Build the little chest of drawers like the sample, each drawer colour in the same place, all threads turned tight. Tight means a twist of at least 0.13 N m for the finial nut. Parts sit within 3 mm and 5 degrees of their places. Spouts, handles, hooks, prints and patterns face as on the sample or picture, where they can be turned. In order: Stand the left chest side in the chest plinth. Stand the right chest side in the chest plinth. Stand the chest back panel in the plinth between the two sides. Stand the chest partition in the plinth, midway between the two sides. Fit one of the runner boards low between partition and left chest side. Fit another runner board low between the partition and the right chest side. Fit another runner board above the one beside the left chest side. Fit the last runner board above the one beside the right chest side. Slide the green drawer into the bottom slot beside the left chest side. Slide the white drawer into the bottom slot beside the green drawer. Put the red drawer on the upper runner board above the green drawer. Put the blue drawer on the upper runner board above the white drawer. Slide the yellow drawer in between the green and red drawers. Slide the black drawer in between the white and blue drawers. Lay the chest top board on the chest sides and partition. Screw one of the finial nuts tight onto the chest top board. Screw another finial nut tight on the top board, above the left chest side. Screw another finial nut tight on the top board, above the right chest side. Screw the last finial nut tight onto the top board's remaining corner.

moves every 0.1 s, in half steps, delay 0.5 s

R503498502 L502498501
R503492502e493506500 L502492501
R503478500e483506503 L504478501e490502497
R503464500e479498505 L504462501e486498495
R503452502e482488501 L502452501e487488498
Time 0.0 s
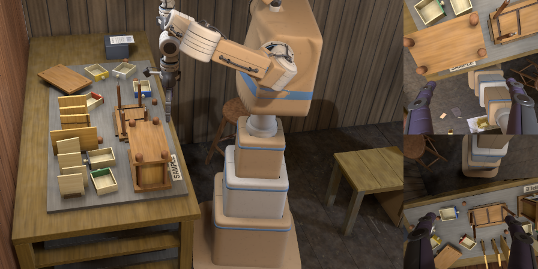C538 R479729676500600500497500400126t500426646i500574647e513646718 L484739596500600500503500600126t500575646i500426647e507654550

R504446501e490474497 L503446502e492478501
R504450501e496464495 L504448501e496468502
R504458501e499462494 L504456501e498464503
R504466501e498466496 L504466501e496466505
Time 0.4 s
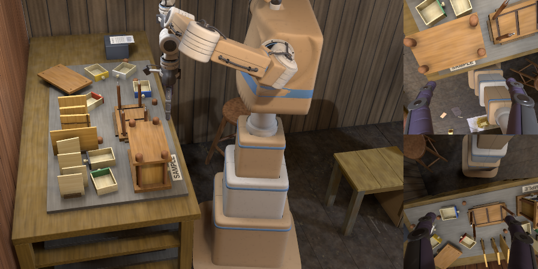C538 R479725676500600500497500400126t500426646i500574647e512647719 L484736596500600500503500600126t500575646i500426647e507654550

R502478501e494476498 L502478501e495476504
hold
hold
hold
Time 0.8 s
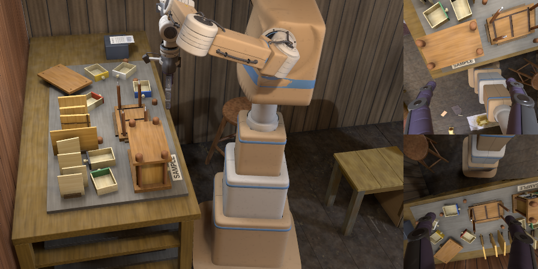C538 R479715676500600500497500400126t500426646i500574647e510641720 L484725596500600500503500600126t500575646i500426647e505649549

hold
hold
R504496501 B500500503
B500501511
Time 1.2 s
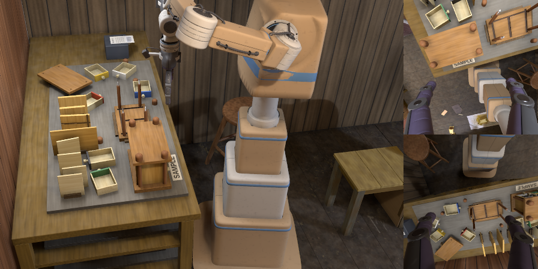C538 R479711676500600500497500400126t500426646i500574647e509635720 L484722596500600500503500600126t500575646i500426647e505644549

B500503522
B501504534
B501505545
B501506556
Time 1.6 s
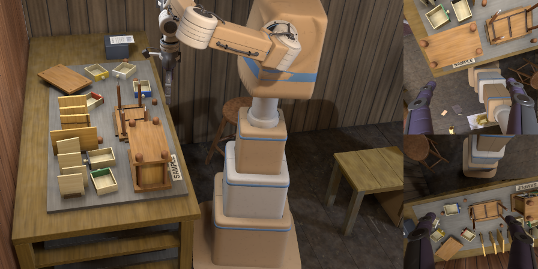C538 R479711676500600500497500400126t500426646i500574647e509636720 L484722596500600500503500600126t500575646i500426647e505644549

B501507562
B501508570
B501508575
B501508577
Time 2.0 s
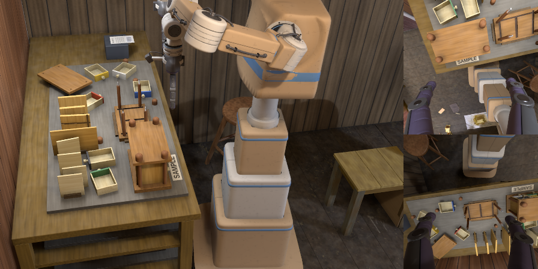C538 R476711667500600500505500400126t500426646i500574647e504635714 L488722588500600500495500600126t500575646i500426647e510644544

B501509578
B501509577
B501508574
B501508569
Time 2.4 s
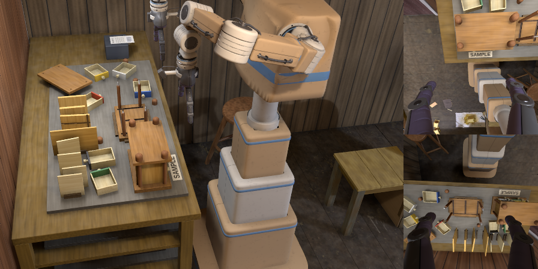C538 R473711644500600500524500403126t500426646i500574647e492635697 L500722569500600500476500597126t500575646i500426647e530644530

B501507562
B501506552
B501505544
B500504532
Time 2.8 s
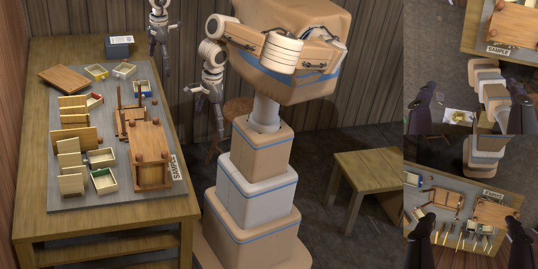C538 R475711616500600500546500411126t500426646i500574647e481635672 L519722550500600500454500589126t500575646i500426647e556644519

B500502521
hold
hold
hold
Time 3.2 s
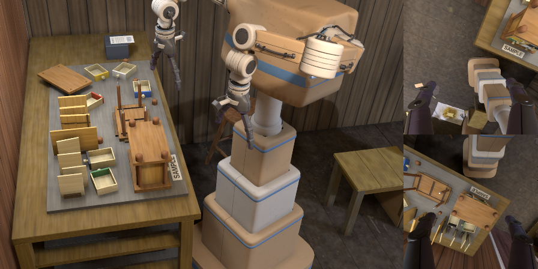C538 R481711596500600500561500421126t500426646i500574647e477635651 L536722538500600500439500579126t500575646i500426647e580644515

hold
hold
R491506513t500504500i500496500e494500508
R474518528t500512500i500488500e485498524
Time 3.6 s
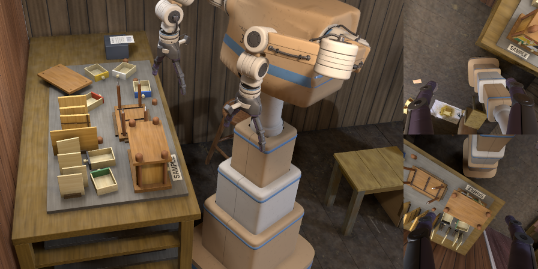C538 R484711590500600500565500424126t500426646i500574647e476635643 L541722535500600500435500576126t500575646i500426647e588644514

R454532546e476496542
R438544561499502502500t500510500i500489500e471496553
R426550570499506502500t500507500i500490500e463510557
R424554573499508504500t500506500i500489500e460526558
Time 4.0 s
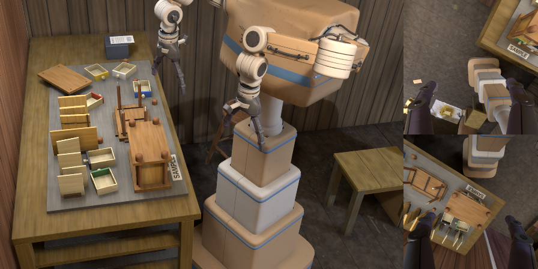C538 R483711591500600500565500424126t500426646i500574647e476635643 L541722535500600500435500576126t500575646i500426647e588644514

R426554570498512506500t500505500i500489500e462534554
R430550565498516506500t500506500i500489500e466536549
R425550554498518509500t500507500i500489500e470542537
R419552542499522512500t500508500i500489500
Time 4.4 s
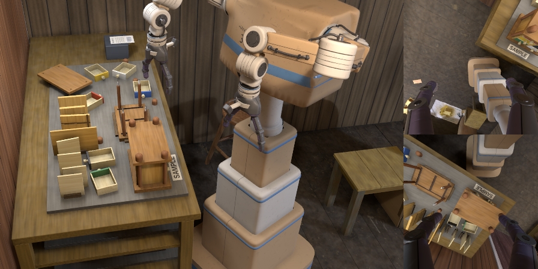C538 R472720601499600500564501423105t500439646i500560647e472634652 L541722536500600500435500576126t500575646i500426647e588644514

R414554529498524513500t500508500i500489500
R407554518496524512500t500508500i500488500
R403554513495524514500t500508500i500488500
R404554509493524512500t500507500i500487500e488560486
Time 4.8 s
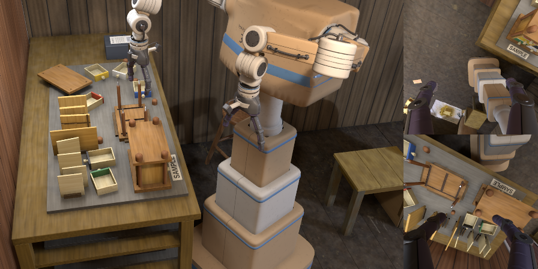C538 R455732616496600499556502417084t500446647i500547647e463641665 L541722536500600500435500576126t500575646i500426647e588644514

R401554506493524512500t500511500i500488500
R400552504493524512500t500512500i500494500
R407548498493522512500t500512499i500496499
R415544497493520512500t500509499i500498499
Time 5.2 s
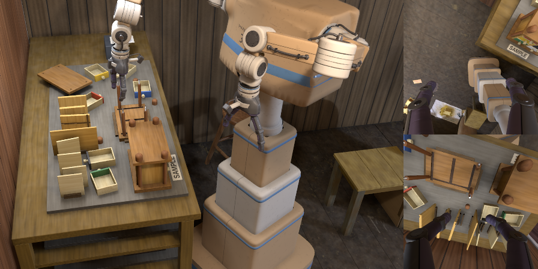C538 R435744621488599499540504409062t500456647i500534647e459650669 L541722536500600500435500576126t500575646i500426647e588644514

R435534497494516511500t500507498i500486496e518570446
R461520496495510506500t500504500i500499500
R484508498t500505499i500493498
Rt500515495i500483492
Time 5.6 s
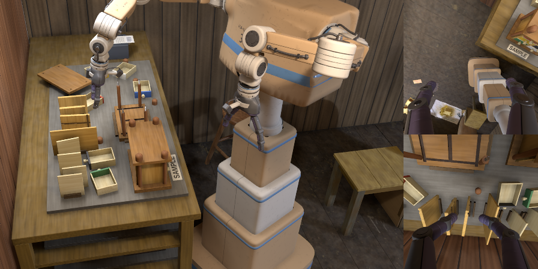C538 R412757623481598498523503403038t500469647i500523647e457663665 L541722536500600500435500576126t500575646i500426647e588643514

R506496499t500501501i500505501
hold
R506498499499500502500i500514505
R504506498
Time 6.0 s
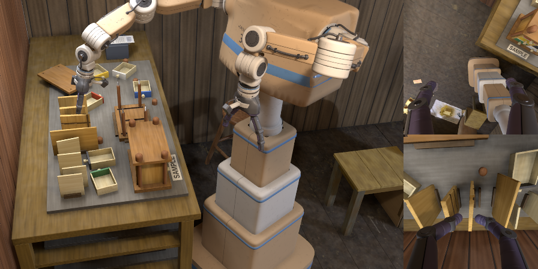C538 R399764623476597497513500401023t500477645i500516645e460676655 L541722536500600500435500576126t500575646i500426647e588643514

R502514497
R501520498
R501518498
R502518501
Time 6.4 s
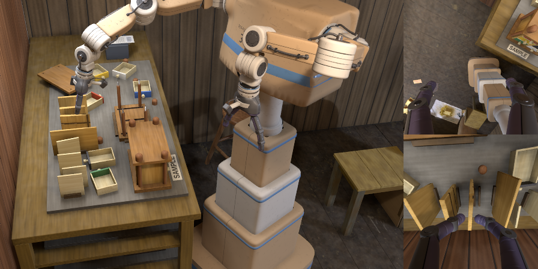C538 R399764623475597497513500401021t500480646i500517645e460677654 L541722536500600500435500576126t500575646i500426647e588643514

R502514501
R505506504
R508498503
hold
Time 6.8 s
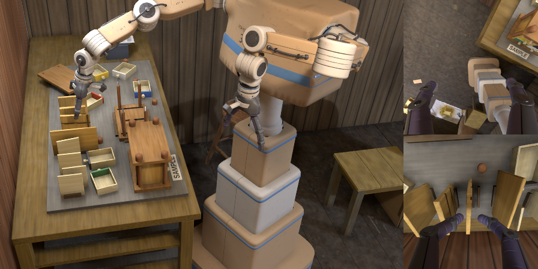C538 R398768622475597497513500401026t500479646i500521646e462681650 L541722536500600500435500576126t500575646i500426647e588643514

R508496503
hold
hold
hold
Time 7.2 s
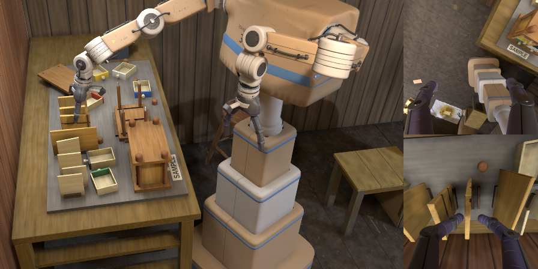C538 R397771621475597497513500401026t500479646i500521646e466688646 L541722536500600500435500576126t500575646i500426647e588643514

hold
Rt500506500i500495500
hold
Rt500506500
Rt500506500i500495500
Rt500506500i500495500
Rt500506500
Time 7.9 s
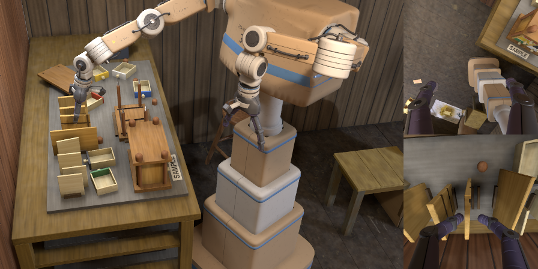C538 R397772621475597497513500401026t500479646i500521646e466688646 L541722536500600500435500576126t500575646i500426647e588643514

Rt500506500i500495500
Rt500503498i500495498
Rt500510495i500484493
Rt500516491i500475487
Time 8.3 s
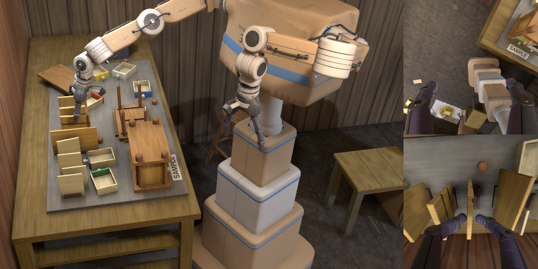C538 R397772621475597497513500401014t500485646i500516646e466688646 L541722536500600500435500576126t500575646i500426647e588643514

R506486505t500519490i500473485
R506468505i500473485
R509454504
R511450506e488464509
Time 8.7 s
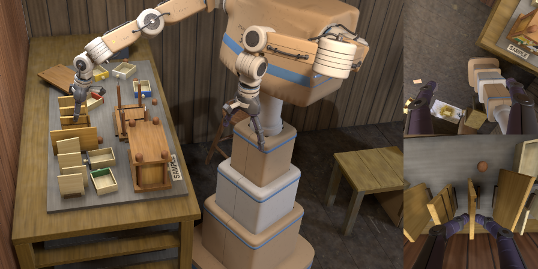C538 R397772621475597497513500401006t500490647i500513647e466688646 L541722536500600500435500576126t500575646i500426647e588643514

R524462511e477462535
R542474514e462456572
R554478515500498500500e465466581
R570484519501496498500
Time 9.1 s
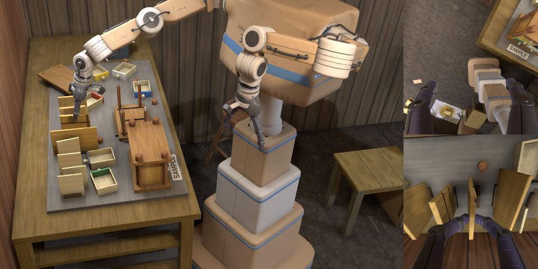C538 R396769621475597497513500401003t500491645i500511646e465686647 L541722536500600500435500576126t500575646i500426647e588643514

R576488521504488498500
R576492529509466494500
R568494535514444491500
R556496542519426487500
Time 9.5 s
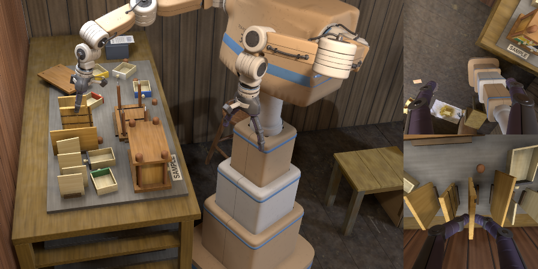C538 R400762622474597496513500401003t500491645i500511646e459676657 L541722536500600500435500576126t500575646i500426647e588643514

R547496544522416487500
R538494543519412487500
R534496542516410485500e502482514
R529496534515410483500e501482506
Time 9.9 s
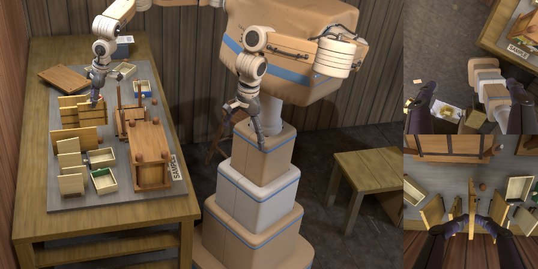C538 R414759627475597497525503403003t500491645i500511646e455672674 L541722536500600500435500576126t500575646i500426647e588643514

R531494528512406484500e502482501
R534494518509404484500
R536494509506406485500
R540494500505406484500
